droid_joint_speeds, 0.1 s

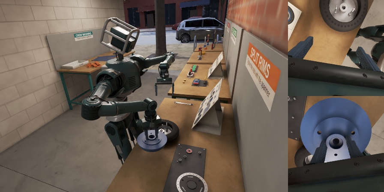R joints 98 74 -113 128 -97 77 -74, 338 -299 129, -1 0 -100, -79 -61 1, 48. L joints 94 50 -90 137 -90 68 -169, 315 76 230, 9 -37 -92, -97 -22 0, 110. Torso joints 488. Base. Camera 630 -1032 749, -36 83 -41, 93 37 -8

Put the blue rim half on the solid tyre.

[-0.11, -0.84, 0.21, 0.13, 0.10, -0.05, -0.47, 0.66, 0.00, 0.00, 0.00, 0.00, 0.00, 0.00, 0.00, 0.00, 0.000, 0.000, 0.000, 0.00]
